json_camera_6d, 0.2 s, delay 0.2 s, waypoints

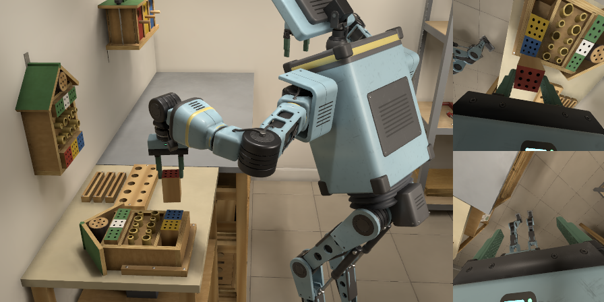R 280 -400 1880, 1 89 45, 72 -32 62, 110. L -163 67 1377, 1 89 45, -100 3 -3, 50. Base. Camera 1665, -1 -89 -45
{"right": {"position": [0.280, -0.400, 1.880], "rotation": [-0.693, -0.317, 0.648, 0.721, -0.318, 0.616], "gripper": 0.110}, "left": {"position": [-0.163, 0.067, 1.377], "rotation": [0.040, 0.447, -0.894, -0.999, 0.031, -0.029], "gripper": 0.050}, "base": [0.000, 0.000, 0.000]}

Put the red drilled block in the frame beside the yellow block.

{"right": {"position": [0.280, -0.400, 1.880], "rotation": [-0.693, -0.316, 0.648, 0.721, -0.319, 0.615], "gripper": 0.110}, "left": {"position": [-0.163, 0.112, 1.288], "rotation": [0.034, 0.443, -0.896, -0.999, 0.027, -0.024], "gripper": 0.040}, "base": [0.000, 0.000, 0.000]}
